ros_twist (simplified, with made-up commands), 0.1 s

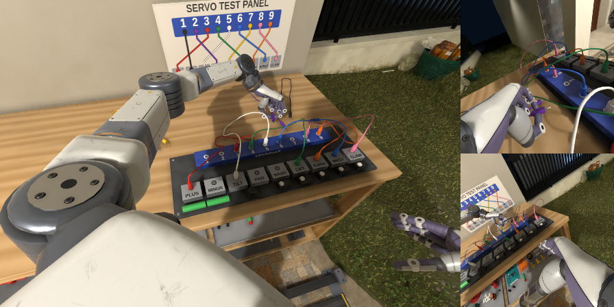R 426 -143 106, -21 82 -53, 98 15 -15, 96, tips 15 -12 123, 21 106 124, 4 106 125, -13 107 122, -28 104 102. L 662 296 36, -19 -31 -93, -67 73 -10, 1, tips 18 -34 106, 19 -57 108, 7 -44 64, -10 -41 58, -21 -41 52. Base. Head 40 50. Camera 109 50 526, 49 41 -77, 64 -77 0

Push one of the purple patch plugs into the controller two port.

right_twist: {linear: {x: 0.000, y: 0.000, z: 0.000}, angular: {x: 0.00, y: 0.00, z: 0.00}}
right_gripper: {position: 0.096}
right_thumb: {thumb_x: 0.000, thumb_y: 0.000, thumb_z: 0.000}
right_index: {index_x: 0.000, index_y: 0.000, index_z: 0.000}
right_middle: {middle_x: 0.000, middle_y: 0.000, middle_z: 0.000}
right_ring: {ring_x: 0.000, ring_y: 0.000, ring_z: 0.000}
right_little: {little_x: 0.000, little_y: 0.000, little_z: 0.000}
left_twist: {linear: {x: -0.014, y: -0.003, z: 0.103}, angular: {x: 0.08, y: -0.81, z: -0.56}}
left_gripper: {position: 0.001}
left_thumb: {thumb_x: 0.000, thumb_y: 0.000, thumb_z: 0.000}
left_index: {index_x: 0.000, index_y: 0.000, index_z: 0.000}
left_middle: {middle_x: 0.000, middle_y: 0.000, middle_z: 0.000}
left_ring: {ring_x: 0.000, ring_y: 0.000, ring_z: 0.000}
left_little: {little_x: 0.000, little_y: 0.000, little_z: 0.000}
cmd_vel: {linear: {x: 0.000, y: 0.000}, angular: {z: 0.00}}
head: {pan: 0.00, tilt: 0.00}
